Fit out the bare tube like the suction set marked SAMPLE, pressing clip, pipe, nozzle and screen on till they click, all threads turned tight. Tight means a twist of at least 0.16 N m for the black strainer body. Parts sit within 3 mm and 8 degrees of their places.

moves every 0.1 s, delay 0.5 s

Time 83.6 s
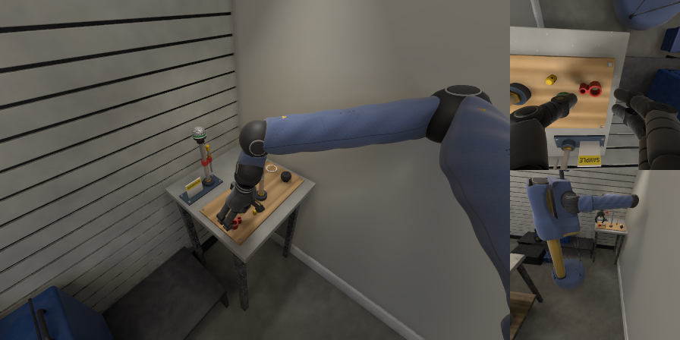C541 R483653366482598511433496426061t500458676i515542679m485542679e603546353 E511540

hold
hold
hold
hold
hold
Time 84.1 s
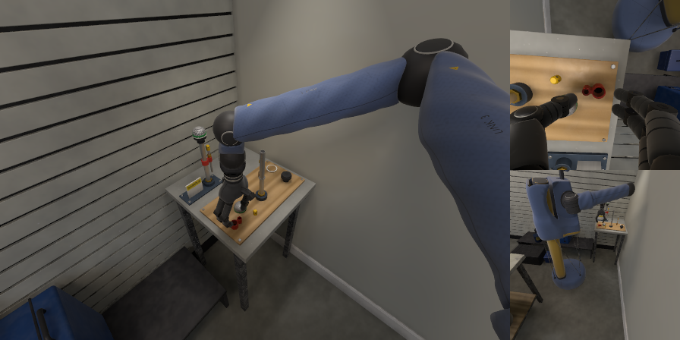C541 R482653369499600499435498424061t500458676i515542679m485542679e582527356 E511540

hold
R500503499
R500508500500501500500
R501515500
R501519500500501500500e499514503
R500519500500501500500e498514503
R500516499e498511502
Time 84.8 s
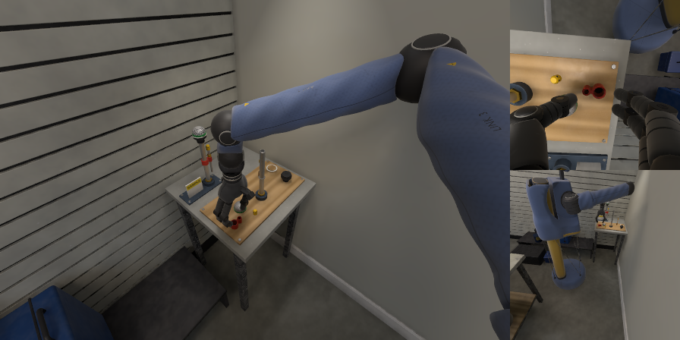C541 R482653369499600499435498424061t500458676i515542679m485542679e582527356 E511540

R499511499
R499506499
hold
hold
hold
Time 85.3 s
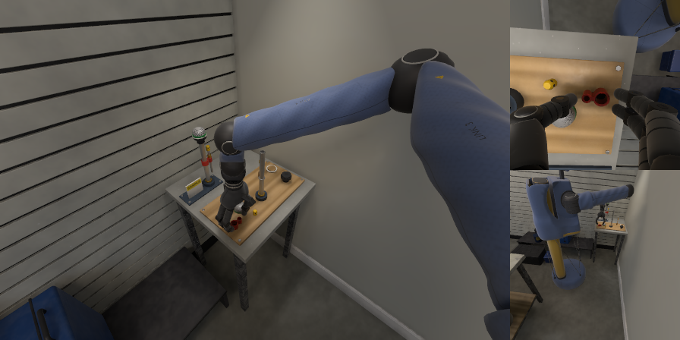C541 R483663369499600498434498425061t500458676i515542679m485542679e582534358 E511540

Rt500504501i500494500m500494500
hold
Rt500505500i500494499m500494499
Rt500505500i500494500m500494500
Rt500506500i500494500m500494500
Rt500505500i500495500m500495500
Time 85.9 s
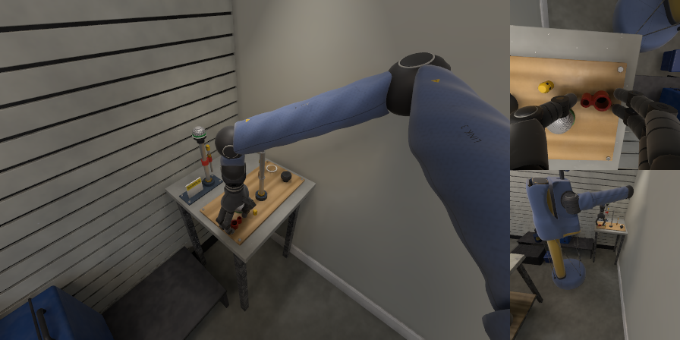C541 R483665369499600498434498425061t500458676i515542679m485542679e582535358 E511540

Rt500500499i500494500m500499500
Ri500499500
Rt500506499i500497499m500495499
Rt500512498i500495498m500492498
Rt500515497i500492498m500490498
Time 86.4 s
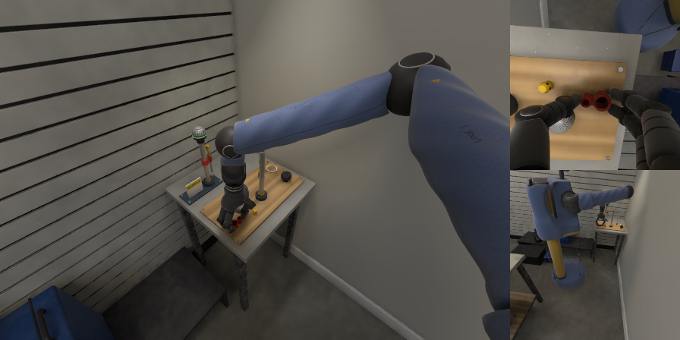C541 R483665369499600498434498425045t500465677i515532678m485533679e582535358 E511540

Ri500491498m500489497
hold
Rt500512497
hold
hold
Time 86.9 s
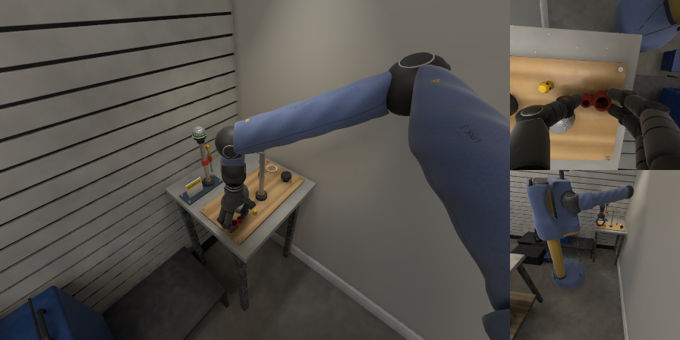C541 R483665369499600498434498425042t500467676i515530678m485533678e582535358 E511540

R499495499
R499491499
R500490499502500502500
R500490498504501505500
R502490497506502509500
R503491496509503512500
R504493495511503515500
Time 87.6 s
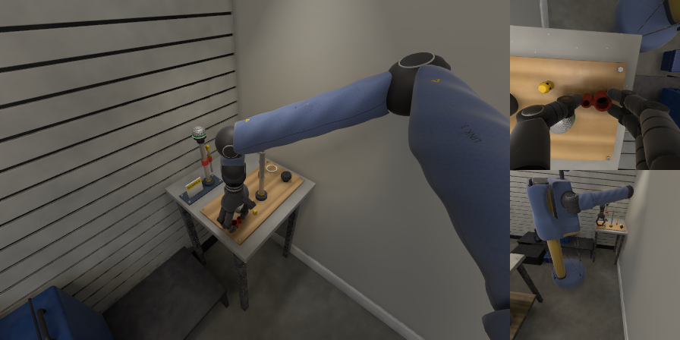C541 R483664369499600498434498425041t500467677i515530678m485532678e582534357 E511540

R503494494512503517500
R503496494512504518500e559526481
R503497494513504518500
R504499494513503518500
R504500494513503518500
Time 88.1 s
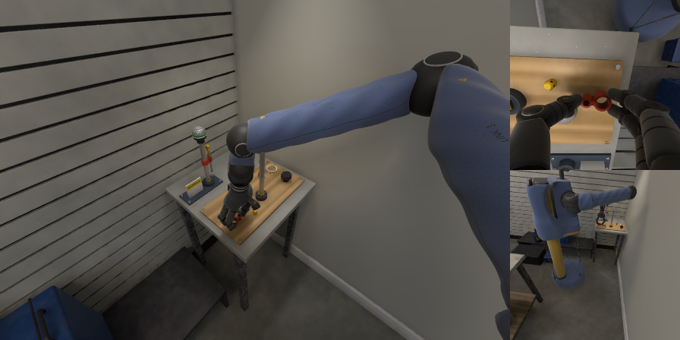C541 R484659368485598510432497427041t500467677i515530678m485532678e599536354 E511540

R504502494513504518500
R503503494513504518500
R503504495513503518500e555570452
R504504495512503517500
R504505495512503516500
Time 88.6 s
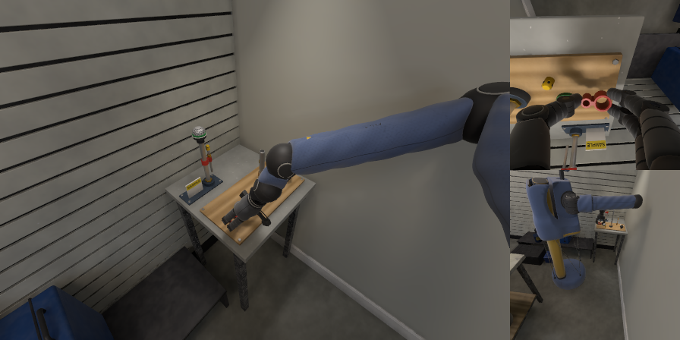C541 R485658367457585532429491430041t500467677i515530678m485532678e627552343 E511540

R503506495512503516500
R503507496511503515500
R503507497511503514500
R501507497510503513500
R501507497509503511500
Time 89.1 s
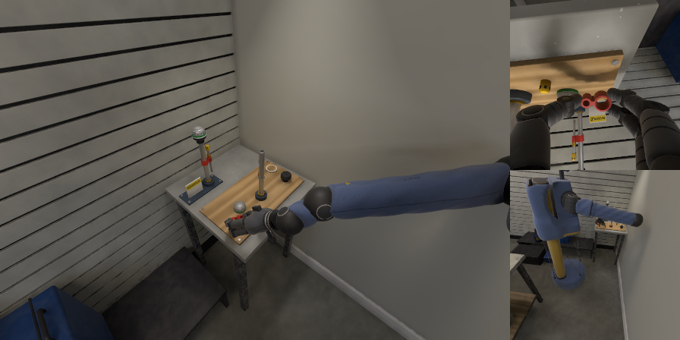C541 R485659365440563549429485431041t500467677i515530678m485532678e647578327 E511540

R501507498507502508500e501528479
R500507498e500516488
R499506498e500509493
R499506499e500506495
R499506500e500504497
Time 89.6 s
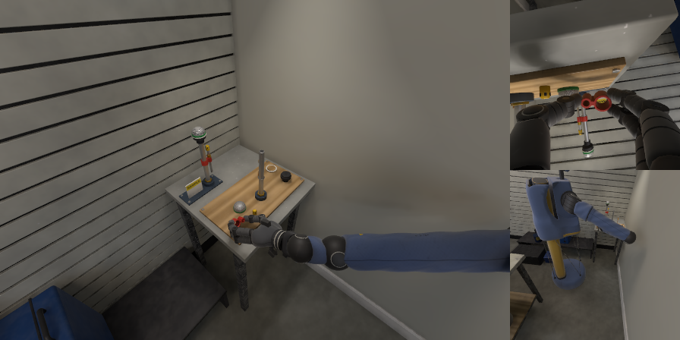C541 R486661364430538561430480432041t500467677i515530678m485532678e656608305 E511540

R499505499e500503497
R499504499e500502498
R499502499
R499502499
hold
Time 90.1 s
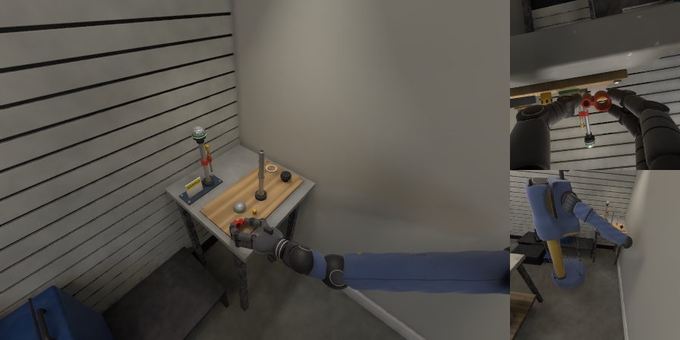C541 R487664363429529564430479432041t500467677i515530678m485532678e656616299 E511540

hold
hold
Rt500507499i500495499m500493499
R499500500t500501500i500499500m500499500
Rt500499500i500501500m500501500
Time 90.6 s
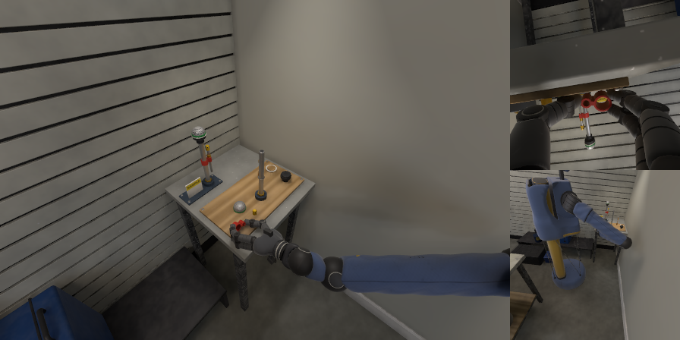C540 R487666363429529564430479432041t500467676i515530678m485532678e656618299 E511540

R499500500t500498500i500502500m500502500
Rt500498500
hold
Rt500494500i500505499m500503499
Rt500493500i500506499m500504499
R499499499t500492500
Rt500492500i500502500m500501500
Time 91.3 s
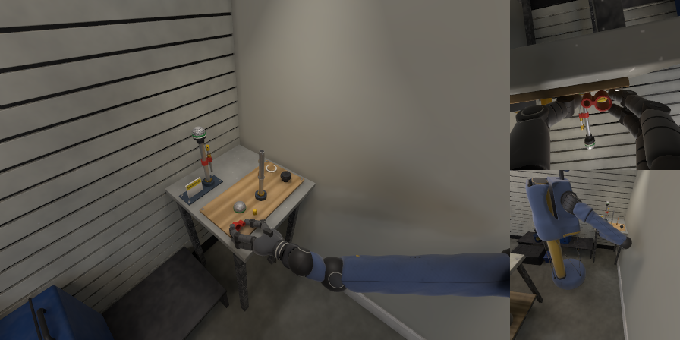C540 R487666364429529564430479432045t500466676i515533678m485535679e656618299 E511540

Rt500488500i500505500m500504500
Rt500489500
R500500500t500490501
Rt500492501
hold
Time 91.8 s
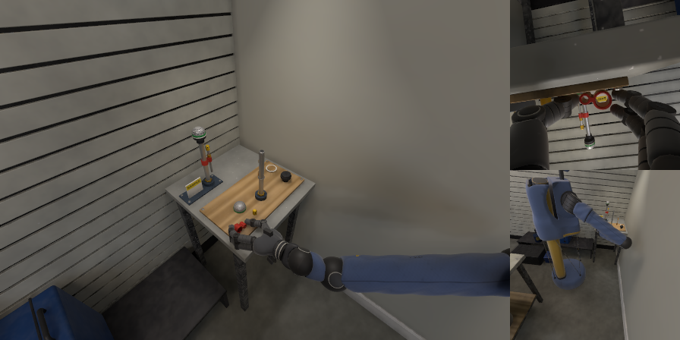C540 R487666363429529564430479432054t500461676i515538677m485539678e656618299 E511540

hold
R499497500t500495501
R499493500t500496501
R499491500497500497500t500500501i500500501
R498492500495499493500t500505500
R498491500492497490500t500506499e502465521
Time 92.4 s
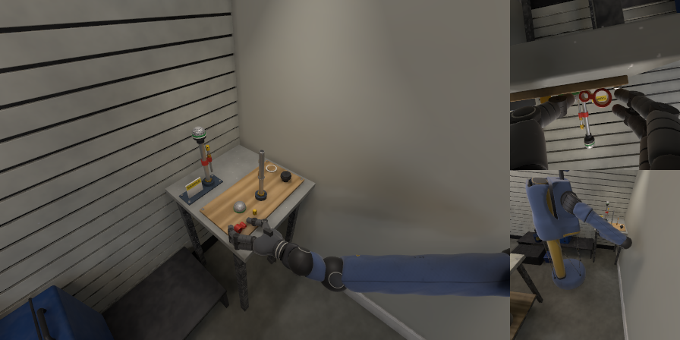C540 R487666363429529564430479432066t500453676i515542677m485542678e656618299 E511540

R497491500489497487500e499453531
R498491501489497485500e492442541
R497490501489496485500t500501500
R497491501488496485500
R498491501487497484500
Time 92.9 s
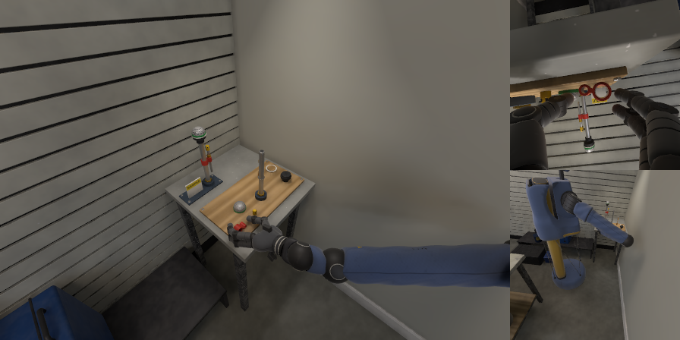C541 R486663363430536562429480432067t500453677i515543678m485542678e656613302 E511540

R498492502487497483500
R497492502486496481500e451425549
R497492501485496480500e445426546
R496491502485496480500e441433540
R496491502485496480500e440441532
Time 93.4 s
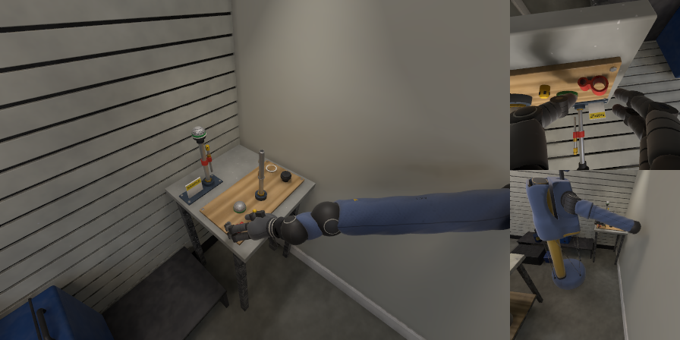C541 R486660363440565548429485431064t500456676i515542678m485542678e647580326 E511540

R496491502485496480500
R495492502485496480500
R493494503487497481500
R493497503488497483500
R494500502490498486500
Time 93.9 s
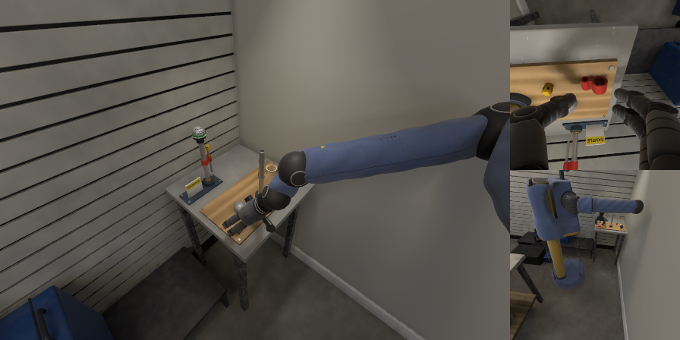C541 R486657364460587528430490429064t500456676i515542678m485542678e627553343 E511540

R495502501492498489500
R496502500494498492500
R497501500496499495500
R498500500
R498500499500500499500
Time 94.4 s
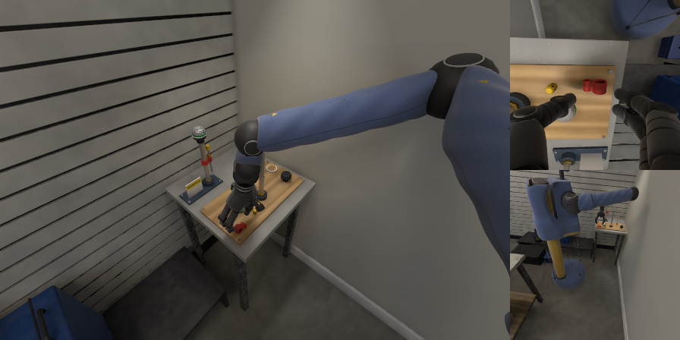C541 R485655365488599505432495427064t500456676i515542678m485542678e599534353 E511540

R499499499
hold
hold
hold
hold
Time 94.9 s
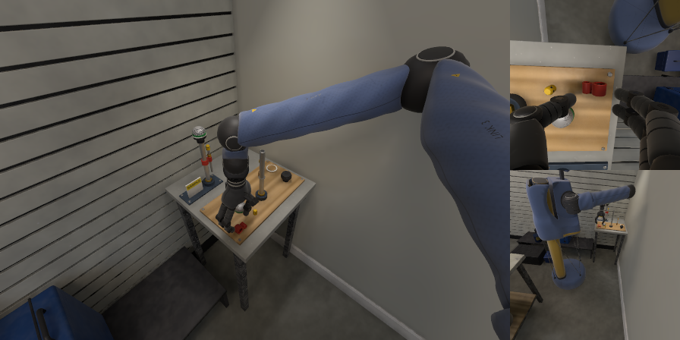C541 R485656365497600497433496426064t500456676i515542678m485542678e587532356 E511540

R501502498t500501500m500499500
R504506496
R505509495
R504511496
R502515497i500499500e501508501
R500517498
R499513499
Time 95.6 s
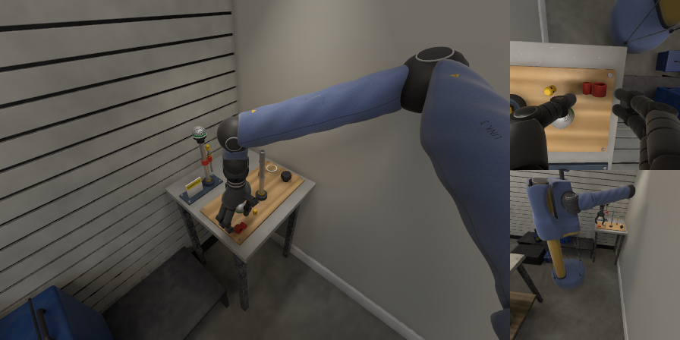C541 R485657364497600497433496426063t500456676i515542678m485542678e588533356 E511540

R499508499
R499503500
hold
hold
Rt500504500i500495499m500496500
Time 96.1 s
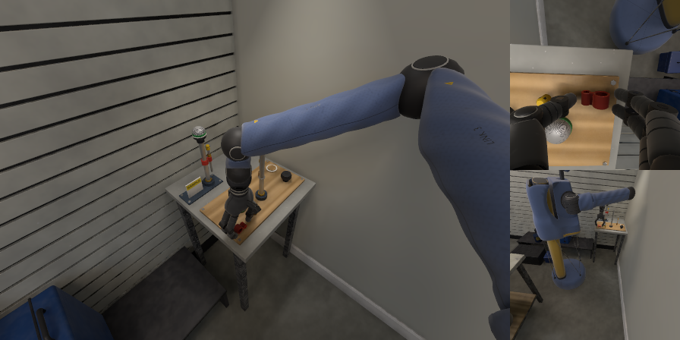C541 R487664363497600497433496426062t500457676i515542678m485542678e588536357 E511540

Rm500495500
R499500499t500505500i500495500m500495500
Rt500505500i500496500m500495500
Ri500496500m500495500
Rt500505500i500495500m500495500
Rt500505500m500495500
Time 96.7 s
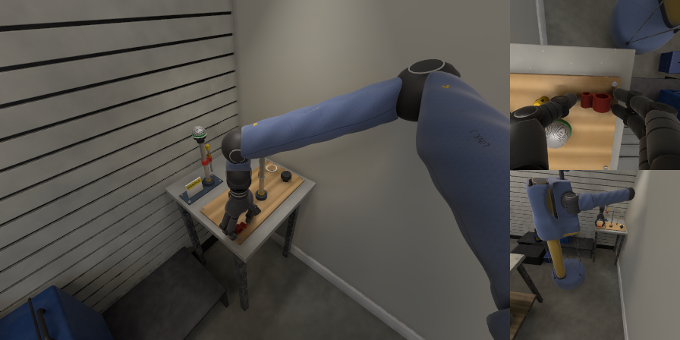C541 R487666364498600498433497426059t500458676i515539678m485540678e587537357 E511540

Rt500499500i500496500m500501500
Rt500503500i500499500m500499500
Rt500507499i500497499m500496499
Rt500511497i500494498m500492498
hold
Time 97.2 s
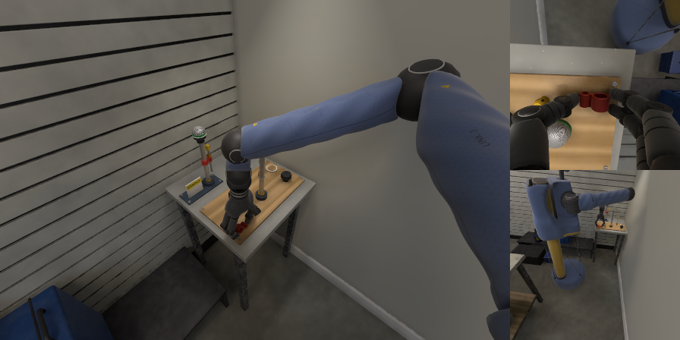C541 R487666364498600498433497426049t500462676i515533678m485533678e587537357 E511540

Rt500510498i500493499m500492499
hold
hold
R499495499
R499491499
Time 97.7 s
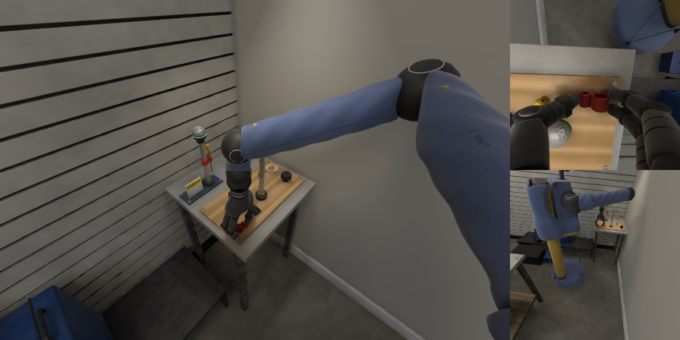C541 R487666363498600498433497426046t500464676i515532678m485532678e587537357 E511540

R499490500502501502500
R500490499504501505500
R501490498507502509500
R501490498509502512500
R501491498511503515500
R501492498513503517500
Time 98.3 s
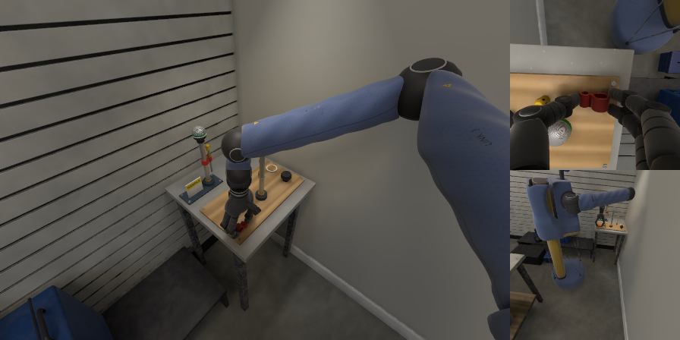C541 R487664363497600498433496426046t500464676i515532678m485532678e589536356 E511540

R501494498513503518500e557527479
R501496498513503518500e556533477
R501498498514503518500
R501500497514503518500
R501500498514503518500
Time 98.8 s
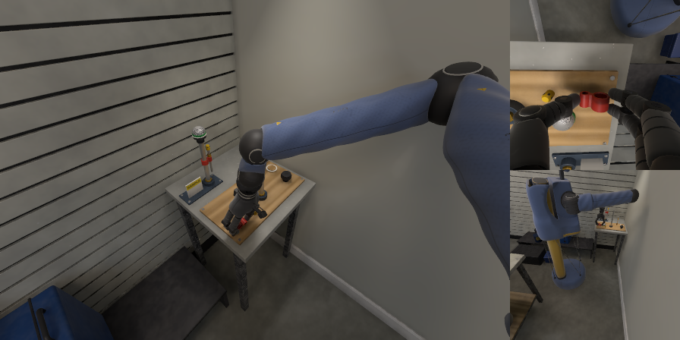C541 R487660364481598511431495428046t500464676i515532678m485532678e604539352 E511540

R501502498514503518500
R501503498513503517500e550569451
R501504498512503516500
R501504498512503515500
R501505499512503515500
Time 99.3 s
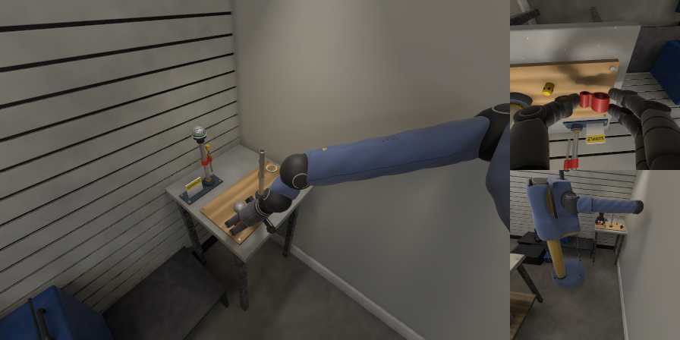C541 R487658363454582535429490430046t500464676i515532678m485532678e631556340 E511540

R501506499512503515500
R501507499512503515500
R500508499511503513500e506551461
R500507499509502511500
R499506499507501508500
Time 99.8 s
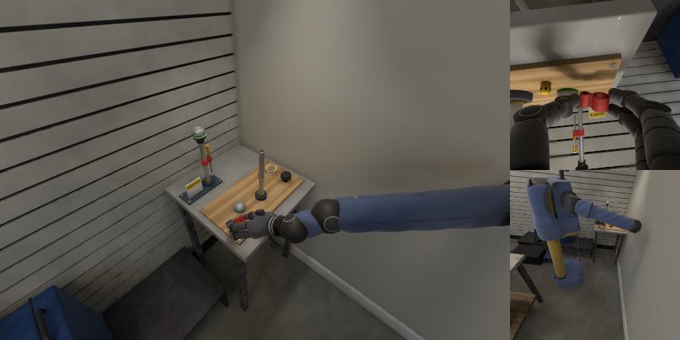C541 R486659363437557552429485431046t500464676i515532678m485532678e652588319 E511540

R499507499505501505500
R499506499
R499507499
R499506500
R498506499
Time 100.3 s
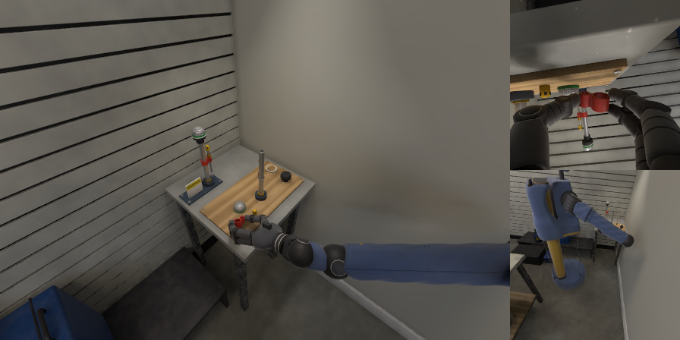C541 R487662364429531563430481431046t500464676i515532678m485532678e657616298 E511540

R498504499
R499503499
R499501499
hold
hold
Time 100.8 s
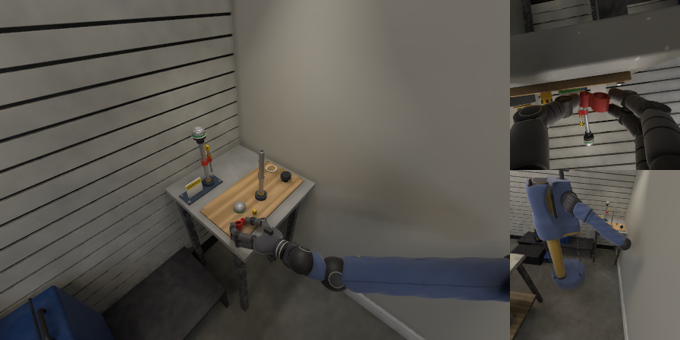C541 R487665364429527565430481431046t500464676i515532678m485532678e656620296 E511540

hold
Rt500506499i500495499m500495499
Rt500501500i500499500m500499500
Rt500499500i500501500m500501500
Rt500498500i500503500m500503500
